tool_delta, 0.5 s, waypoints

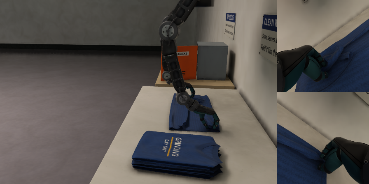R 387 596 1417, 28 96 -4, 95 -28 -14, 20, tips 15 29 125, 21 64 125, 4 64 125, -12 64 121. L 354 587 1902, 29 96 -4, -95 29 15, 20, tips 15 -29 125, 21 -63 125, 4 -64 125, -12 -64 122. Base. Camera 1419, 0 27 96, 100 0 0

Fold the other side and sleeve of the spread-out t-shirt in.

R500491494511499500517t500491500i500510500m500509500r500510500 L500509495489500500517t500508500i500490500m500490500r500490500 B500500500
